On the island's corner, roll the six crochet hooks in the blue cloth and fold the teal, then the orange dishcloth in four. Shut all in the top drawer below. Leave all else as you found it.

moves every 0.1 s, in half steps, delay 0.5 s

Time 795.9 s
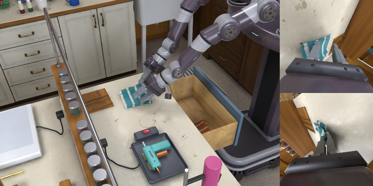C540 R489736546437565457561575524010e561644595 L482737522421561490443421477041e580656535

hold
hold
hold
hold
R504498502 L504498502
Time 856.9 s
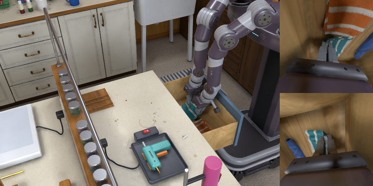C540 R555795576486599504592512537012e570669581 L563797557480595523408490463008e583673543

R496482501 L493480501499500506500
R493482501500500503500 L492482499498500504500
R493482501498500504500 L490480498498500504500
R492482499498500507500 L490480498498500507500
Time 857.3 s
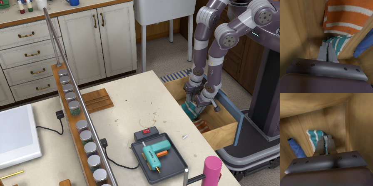C540 R554793576485599503592513537012e570667581 L562794557478595522408487463008e584670544

R489482499498500510500 L488480497496500508500
R488480497498500510500 L486480498496500511500
R485480497496500511500 L482478497496500511500
R483480495496500511500 L482478494496500511500
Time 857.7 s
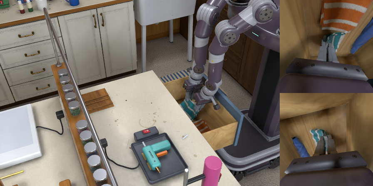C540 R553789576482598502592515537012e570664582 L560790557475594521409484463008e584666544

R481480495496500511500 L482478494494500512500
R481480495496500511500 L482480494494500512500
R479480493494500512500e507492512 L479480493496500511500e500496503
R481480492494500512500 L479480493496500511500
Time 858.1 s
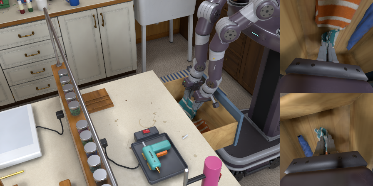C540 R550785575476597500590522537012e571661583 L557786556468593519410477463008e584663545

R481482492496500511500 L478480492494500512500
R478482492496500511500 L480482491494500512500
R478482492494500512500 L478482492494500512500
R478482492496500514500 L478484492494500512500
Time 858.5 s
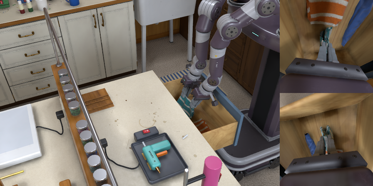C540 R546782574468595497588530536012e572658584 L553782554461591516412468464008e585661545

R478482492496500514500 L478484492494500512500
R479486493494500512500 L478484492494500512500
R479488493494500512500 L480486491494500512500
R480488491496500511500 L481488492496500511500
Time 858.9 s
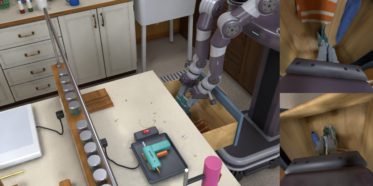C540 R541778572461592493585539535012e573657585 L548778552453588512415460466008e585659545

R481490492496500511500 L481490492496500511500
R482492494497502512500 L481492492497500512500
R482492494497502512500 L482492494499500511500
R484492493498500510500 L484492493498500510500
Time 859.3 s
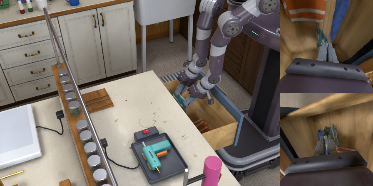C540 R536775570453587490581548533012e573657586 L543775551446584509419451468008e586658545

R484492493498500510497 L484494493496500511500
R484492493496500511500 L485494494496500511500
R487494493496500511500 L485494494498502510500
R489496496499500508500 L488494494499502508500
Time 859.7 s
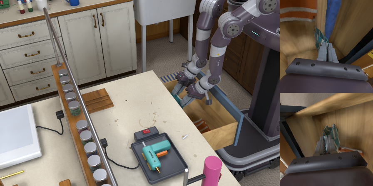C540 R531773568445583488577556531012e573658585 L539773549439579507423444469008e586660544

L496496498498500504500
R500498500498500501500
hold
hold
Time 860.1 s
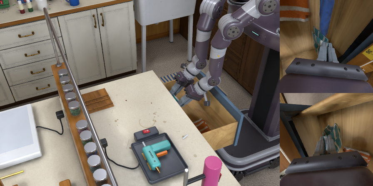C540 R528772566439578486573562530012e574660586 L535772547433574506428437471008e587661544

hold
hold
hold
hold
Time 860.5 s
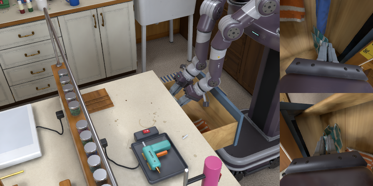C540 R527772566437576486571564529012e574660586 L534772547432573505429435472008e587662544

hold
hold
hold
hold
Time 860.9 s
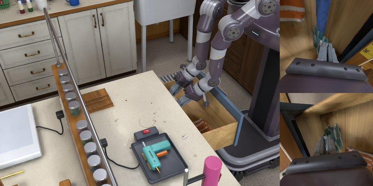C540 R527772566437576486571564529012e574660586 L534772547432573505429435472008e587662544

R500514500 L499514498
R500528500 L499530498
R500532500500502500500 L500534500
R500528500 L500528500
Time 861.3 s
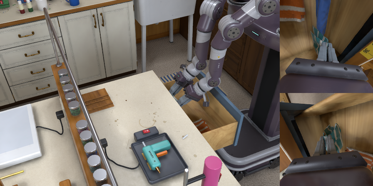C540 R527772566437576486571564529012e574660586 L534772547432573505429435472008e587662544

R503522500 L500522500502500499500
R503516500 L503518500
R504512502502500499500 L504512502502500499500
R507508502 L507508502503500497500
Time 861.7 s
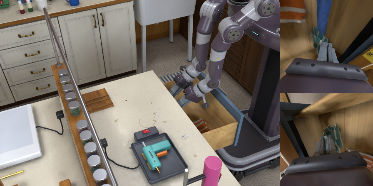C540 R526776566437577486571564529012e574666586 L533776546432573505429435472008e587667544

R511506504503500497500 L511506504503502497500
R513504507502502496500 L515504506503502497500
R515504506502502496500 L516504507502500496500
R515504506503500495500 L516504507503500495500
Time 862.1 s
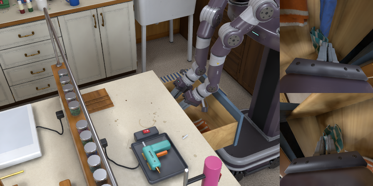C540 R526781566437577486572564529012e574670586 L533781546432573506429436471008e588672543

R516504507503500495500 L516504507503502495500
R516504507504500492500 L518506506504502492500
R518506506504500492500 L518506506504500492500
R518506506504500492500 L516504507504500492500
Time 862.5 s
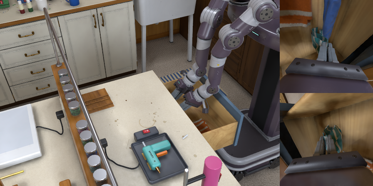C540 R529783567439578488573561529012e575670585 L535783547434574508427438470008e588672543

R519506508504500492500 L519506508504500492500
R519506508502500490500 L519506508502500490500
R516506507502500490500 L519506508502500490500
R516508507505500491500 L516506507504500492500
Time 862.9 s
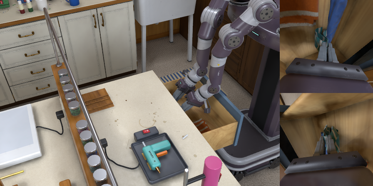C540 R532784568443582490576557531012e575669585 L539784549438578510424443469008e588672543

R516508507505500491500 L515508506505500491500
R518508506505502491500 L517508505504500489500
R515508506505502491500 L517508505502500490500
R515508506505500491500 L516508507502500490500
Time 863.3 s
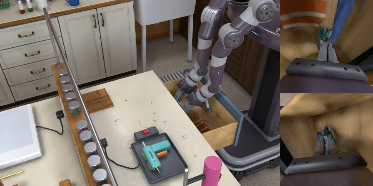C540 R536786569448585492580551532012e575669584 L542786550443581512420449468008e588671543

R516508507505500491500 L516510507505500491500
R516510507502500490500 L515510506505500491500
R515510506502500490500 L515510506504500492500
R514510504504500492500 L515510506502500490500
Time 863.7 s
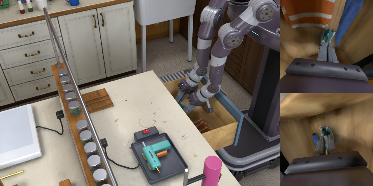C540 R539788571454589496583544533012e574669583 L546788551449585515417456466008e587671543

R515512506504500492500 L515510506502500490500
R515512506504500492500 L513510507504500492500
R513512507504500492500 L516512507504500492500
R515512506502500490500 L515512506504500492500
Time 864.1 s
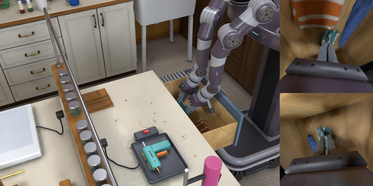C540 R542790572461592499586537535012e574669583 L549790553455588517414463465008e587672543

R515514506502500490500 L514512504504500492500
R512512506502500493500 L514512504504500492500
R508506504502500496500 L508508504
L504502502
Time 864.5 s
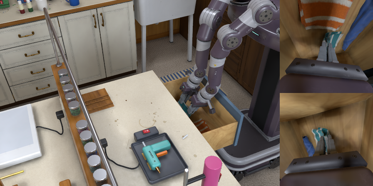C540 R545793573467594502588530536012e573671582 L552793554461590519412470464008e586673543

R501498502
hold
R501498502
R505498503500500497500 L505498503500500497500
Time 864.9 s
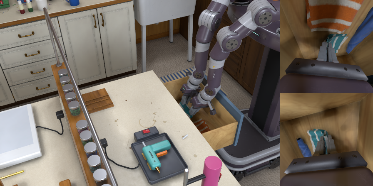C540 R547796574472596504590525536012e572673582 L554796555466592522410476463008e586675542

R511498504501500494500 L511498504501500494500
R512500506502500493500 L512498506502500493500
R512500506502500493500 L512498506502500493500
R512498506501500494500 L515498506501500494500
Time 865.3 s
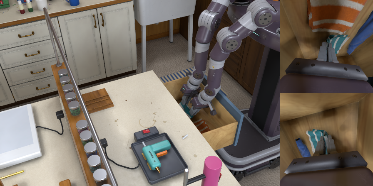C540 R547796574473596504590524536012e572673582 L554796555466592522410476463008e586675542

R513498507501500494500 L512498506501500494500
R513498507501500494500 L512498506502500493500
R514498504502500493500 L514498504502500493500
R514498504502500493500 L514498504501500494500
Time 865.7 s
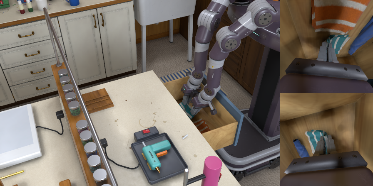C540 R549796575477597505591520537012e571672581 L556796556470593523409480463008e585675543

R512498506501500494500 L514498504501500494500
hold
R504498502 L504498502500500497500
hold
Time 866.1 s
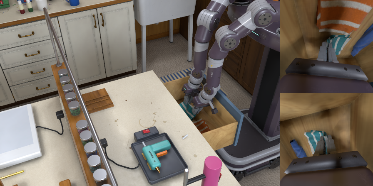C540 R552796576481598506592516537012e570671581 L559796557474594524408484463008e584674543

hold
R501504502502498499500 L504504502
R504510502 L504510502502500499500
R505512503500500497500 L504512502
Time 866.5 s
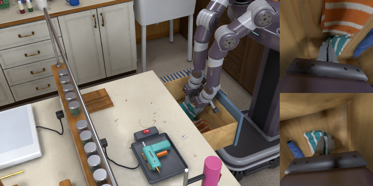C540 R553796577484599507592512537012e570671581 L561796557478594524408488463008e584673543

R504512502500500497500 L506512501502500499500
R505512503500500497500 L506512501500500497500
R506512501500500497500 L506512501
R506512501500500497500 L504510502502500499500
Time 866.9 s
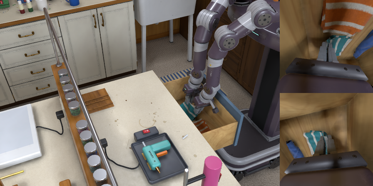C540 R553797577485599507592512537012e570671580 L561797558478595524408489463008e584674543

R504510502502500499500 L504510502502500499500
R501504502502500499500
hold
hold
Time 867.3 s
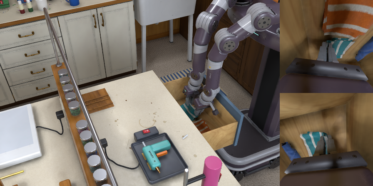C540 R554800577487599508592510538012e569674581 L561800558480595525408491463008e584677543

hold
R503500500 L501500502500500500504
R503500500500500500510 L501500502500500500508
R501500502500500500504
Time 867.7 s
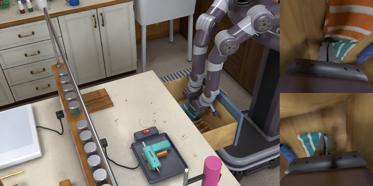C540 R555802577488599509592508537012e569677581 L562802558481595526408492463008e584679543

L503500500500500500508
R501498502498500501508
R503498500 L503498500499500498500
R504498502500500500500
R504496502500500497500 L504496502500498497500
